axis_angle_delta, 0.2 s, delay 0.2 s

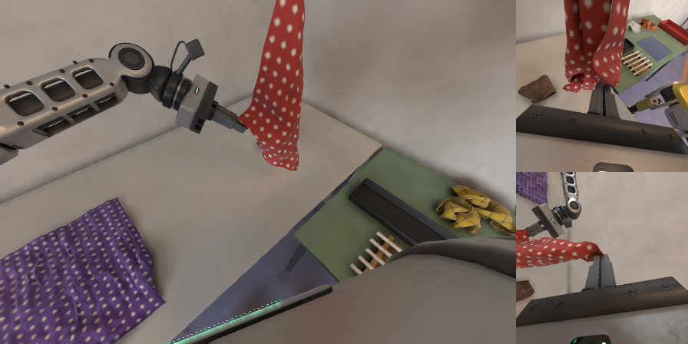R 442 -195 1400, 50 81 -30, 17 25 95, 2. L 434 -82 1099, -27 -80 -54, -94 34 -3, 2. Base. Head -17 52. Camera 113 -22 1342, 59 -18 -78, -30 -96 0

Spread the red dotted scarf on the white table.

right position: 2.2 1.6 -0.3; rotation: -0.60 0.36 -0.72 3.6; gripper: 0.3
left position: 0.5 5.1 5.5; rotation: 0.44 -0.31 0.84 17.2; gripper: 0.0
